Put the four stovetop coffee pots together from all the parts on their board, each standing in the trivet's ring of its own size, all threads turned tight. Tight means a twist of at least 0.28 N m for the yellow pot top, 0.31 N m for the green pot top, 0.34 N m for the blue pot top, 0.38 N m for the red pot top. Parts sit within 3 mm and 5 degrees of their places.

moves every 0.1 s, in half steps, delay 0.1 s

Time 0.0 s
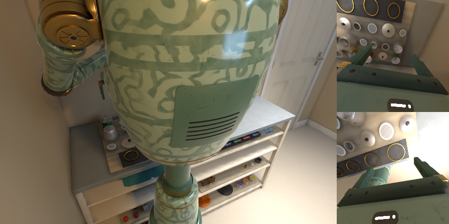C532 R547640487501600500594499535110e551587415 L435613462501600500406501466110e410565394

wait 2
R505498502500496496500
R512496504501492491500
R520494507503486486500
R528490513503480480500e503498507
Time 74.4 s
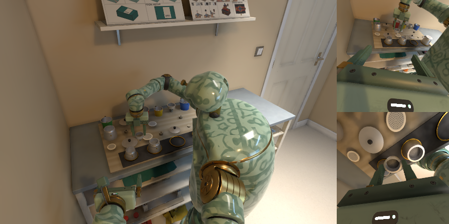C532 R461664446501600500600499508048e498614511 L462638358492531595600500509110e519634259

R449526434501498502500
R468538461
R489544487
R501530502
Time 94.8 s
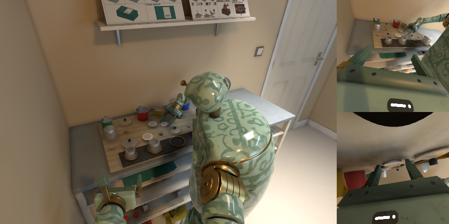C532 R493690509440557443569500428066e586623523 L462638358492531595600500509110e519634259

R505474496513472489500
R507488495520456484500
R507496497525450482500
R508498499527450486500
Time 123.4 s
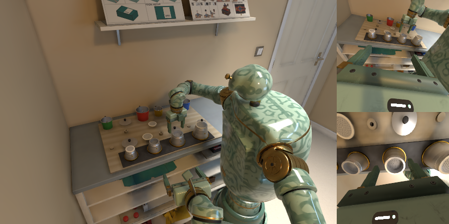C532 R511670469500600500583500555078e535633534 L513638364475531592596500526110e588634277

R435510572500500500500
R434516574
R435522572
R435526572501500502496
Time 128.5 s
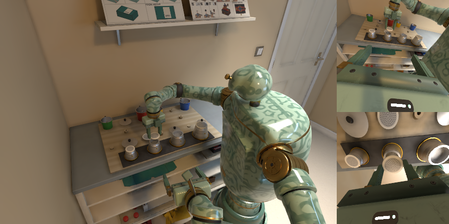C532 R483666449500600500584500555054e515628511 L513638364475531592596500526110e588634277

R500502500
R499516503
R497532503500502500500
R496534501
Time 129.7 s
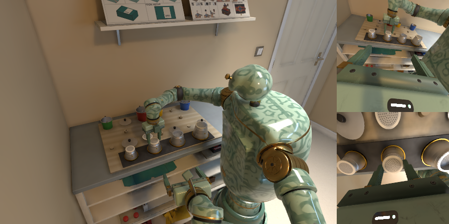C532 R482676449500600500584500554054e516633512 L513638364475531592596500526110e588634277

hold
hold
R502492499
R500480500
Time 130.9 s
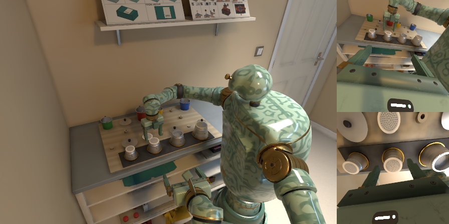C532 R480671453501600500583500556078e517630514 L513638364475531592596500526110e588634277

R461550583500490500500e528522534
R465554577501490502500
R472550560501492502500
R482540541
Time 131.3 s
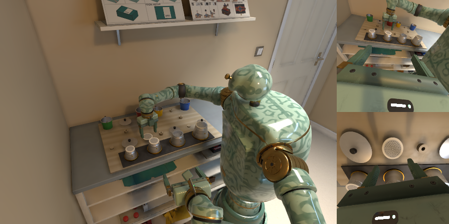C532 R473679468501600500580499561078e522633521 L513638364475531592596500526110e588634277

R491522521
hold
R500498500
hold
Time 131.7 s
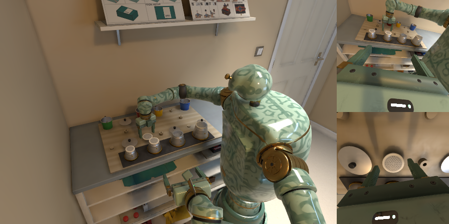C532 R469686476500600500578500563078e524635522 L513638364475531592596500526110e588634277

R502500499
R502506499
R504514499
R504514499
R502510499
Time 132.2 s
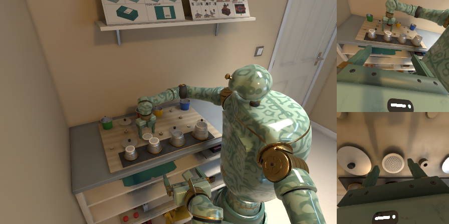C532 R469687476500600500578500563078e524636522 L513638364475531592596500526110e588634277

R500506500
hold
hold
R500498500500498500460
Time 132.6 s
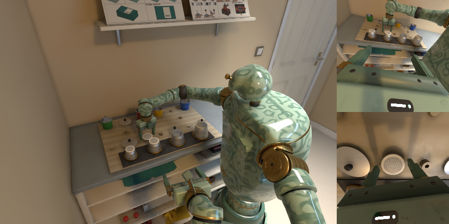C532 R469690475500600500578500563078e524637522 L513638364475531592596500526110e588634277

R500498500500498500460
R502500499500500500460
R502500499500500500490
R502500499500500500490
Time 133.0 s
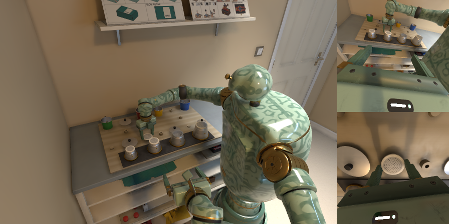C532 R469689475500600500578500563061e524636522 L513638364475531592596500526110e588634277

R500500500500500500490
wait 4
R504474500
R513448499
R536430493
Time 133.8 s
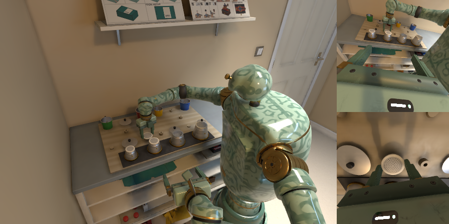C532 R470686475500600500578500563061e524635522 L513638364475531592596500526110e588634277

R559424486
R577430483
R591440480
R600452477e521490522
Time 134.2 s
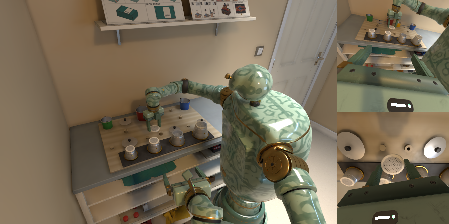C532 R481672473499600500578501563061e527628527 L513638364475531592596500526110e588634277

R602462476e520496520
R603474478e516498515
R599484479e512502510
R583498481
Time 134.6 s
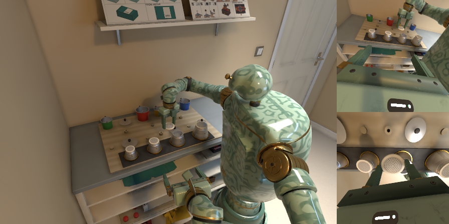C532 R505664468499600500578501563061e532626532 L513638364475531592596500526110e588634277

R559506486
R531508492
R510504498
hold
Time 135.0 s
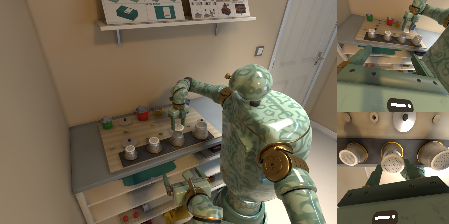C532 R515664465500600500578500563061e533628533 L513638364475531592596500526110e588634277

hold
R499516498
R499532496
R499534498503500501500
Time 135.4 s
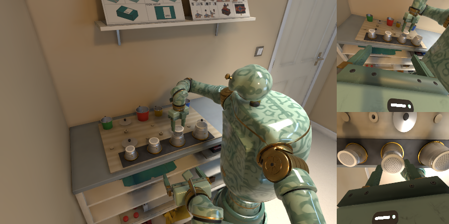C532 R515667465500600500578500563061e533629533 L513638364475531592596500526110e588634277

R500530500
R502522499
R502516499
R500508500
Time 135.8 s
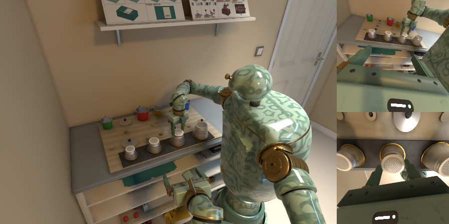C532 R515673465500600501578500563061e533632533 L513638364475531592596500526110e588634277

R500504500
hold
hold
R501500502499500498517
hold
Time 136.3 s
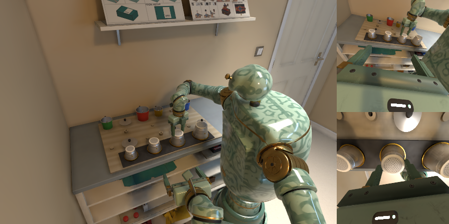C532 R515674465499600501578500563061e534633533 L513638364475531592596500526110e588634277

hold
R502500499
R502494499
R502482499
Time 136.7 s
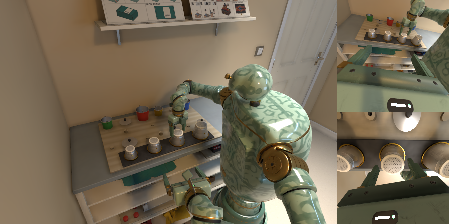C532 R515674465500600500578500563078e534633533 L513638364475531592596500526110e588634277

R500480500
R500488500
hold
hold
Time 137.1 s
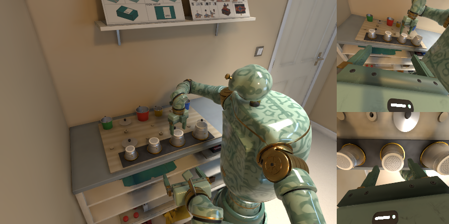C532 R515671465500600500578500563078e533631533 L513638364475531592596500526110e588634277

R490486512500502500500
R475472529500506500504
R457470551501510502500
R442476567501514502508
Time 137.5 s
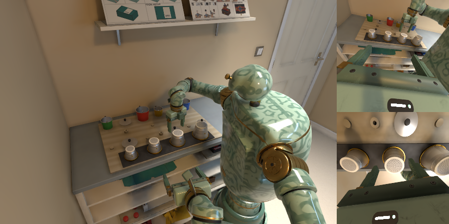C532 R511667469500600500579500561082e535629534 L513638364475531592596500526110e588634277

R432482575500516500500
R431488578500520500511
R430492580500522500500
R430496580501522502507
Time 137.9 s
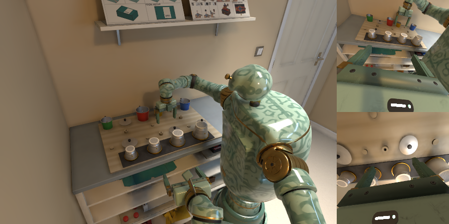C532 R496664485500600500587500549101e541625539 L513638364475531592596500526110e588634277

R429498578501524502500
R429500578501526502500
R427504579503524501500
R427506579503524501500
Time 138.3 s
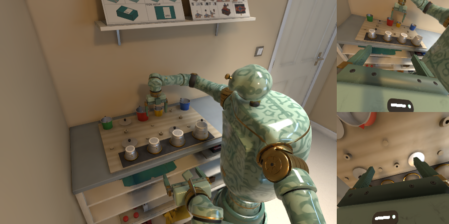C532 R483664500500600499594500535108e541623540 L513638364475531592596500526110e588634277

R429508578501522502500
R429512578501520502500
R430516576503518501500
R436520569503516501500
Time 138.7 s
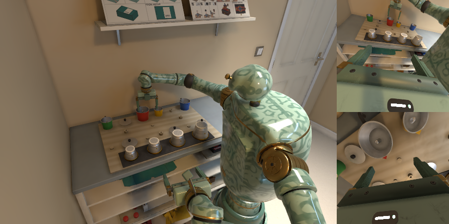C532 R465666519501600499598499517108e536623536 L513638364475531592596500526110e588634277

R448524554501512504500
R465522537
R482514520503502501500
hold
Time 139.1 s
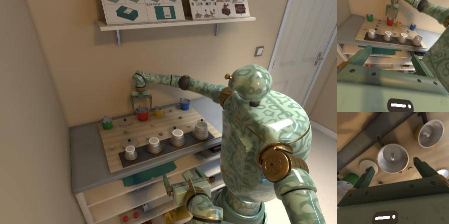C532 R456671530500600500599500510108e528623529 L513638364475531592596500526110e588634277

hold
hold
R503504503
R506508504
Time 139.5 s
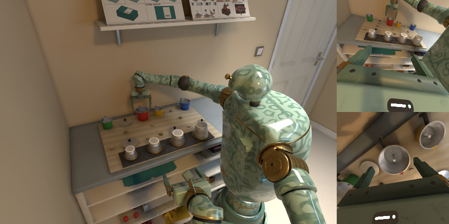C532 R455671530500600500599500510108e527623528 L513638364475531592596500526110e588634277

R505512502
R503516501499500503500
R502520499e503520503
R502520499
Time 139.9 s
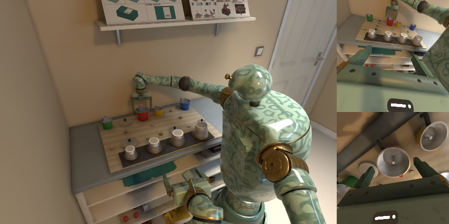C532 R456674531499600500599501510108e528625529 L513638364475531592596500526110e588634277

R500516500
R500512500
hold
R502502499
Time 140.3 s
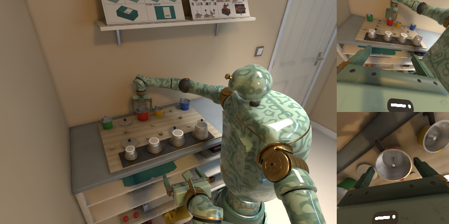C532 R456678531499600500599501510108e528628529 L513638364475531592596500526110e588634277

R501500502500500500460
R501500502500500500460
R500498500500500500460
R502498499500500500490
R502498499500500500490
R502498499500500500490
